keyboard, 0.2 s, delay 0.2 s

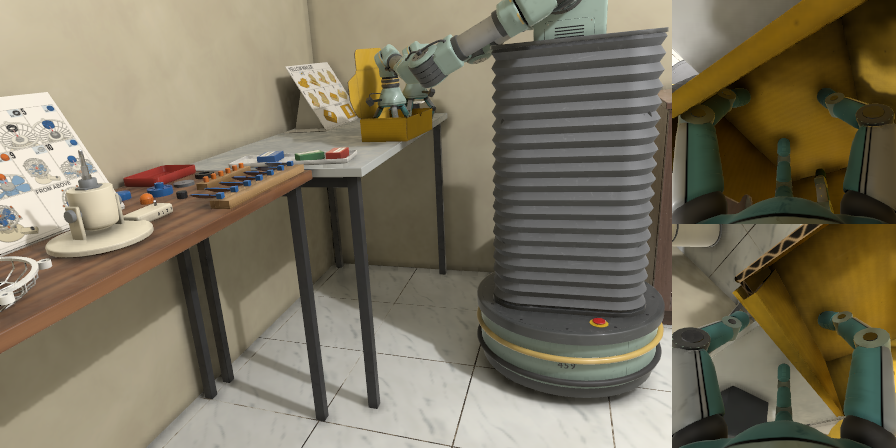R 267 246 1939, -4 100 6, -100 -4 -2, 86, tips 0 -52 147, 44 25 147, -44 26 146. L 171 251 1770, 1 100 0, -89 1 46, 83, tips 0 50 147, 43 -25 147, -42 -24 147. Base. Camera 1029, -3 30 95, 100 10 0

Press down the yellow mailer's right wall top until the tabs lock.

R> r39 w1 k1 x23 thumb 0 7 -1 index -8 -5 -2 middle 8 -4 -1 L> z17 middle -1 -1 0
